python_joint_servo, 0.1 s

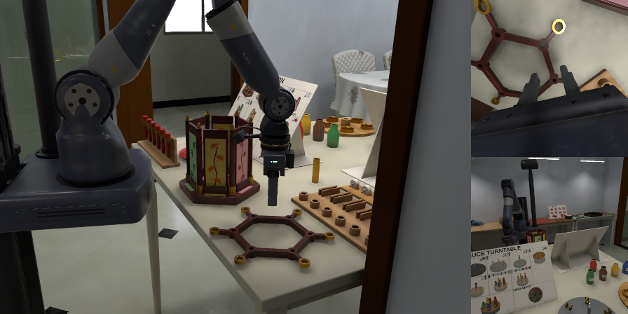R joints 2 45 102 0 33 12, 454 -13 70, 0 0 -100, 24 97 0, 40. Torso joints 541. Base. Camera 216 -892 483, 16 93 -33, 99 -16 1
arm.servo_j([0.034, 0.793, 1.781, 0.000, 0.569, 0.207])
arm.gripper.move(0.040)
torso.move(0.541)
base.move(0.000, 0.000, 0.000)

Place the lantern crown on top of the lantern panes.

arm.servo_j([0.035, 0.888, 1.773, -0.001, 0.480, 0.207])
